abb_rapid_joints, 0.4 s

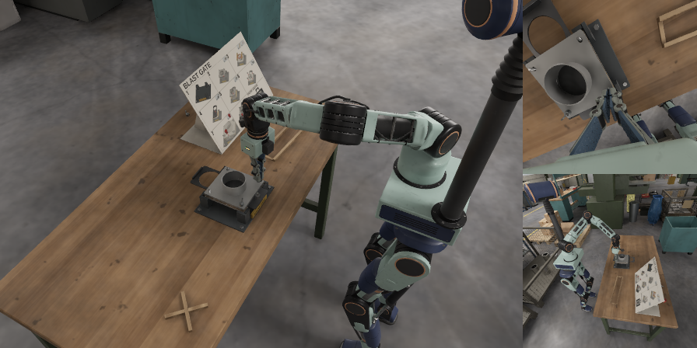R joints -63 61 -67 106 -115 -63 -18, 496 134 97, 0 0 -100, -22 -98 0, 2. Torso joints 436. Base. Camera 6 1011 1140, 33 -61 -72, -88 -47 -1
MoveAbsJ [-62.5,60.8,-67.1,105.6,-114.9,-62.6,-18.4], vmax, fine, tool0;
g_MoveTo 2.1;
Set_torso [436.0];
Set_base [0.0,0.0,0.0];

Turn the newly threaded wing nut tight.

MoveAbsJ [-64.0,64.2,-70.3,105.4,-112.0,-65.9,9.1], vmax, fine, tool0;
g_MoveTo 39.1;
Set_base [0.0,0.3,0.0];
